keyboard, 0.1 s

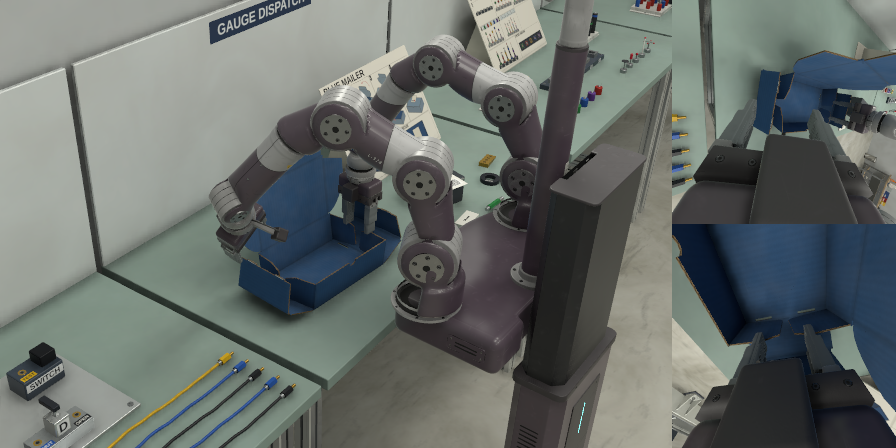R 72 1089 1762, 0 100 0, -75 0 67, 55. L -164 972 1498, 5 78 63, 54 -55 64, 75. Base. Camera 1174, 1 53 85, 100 -2 0

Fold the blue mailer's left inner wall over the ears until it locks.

L> d1 f7 s1
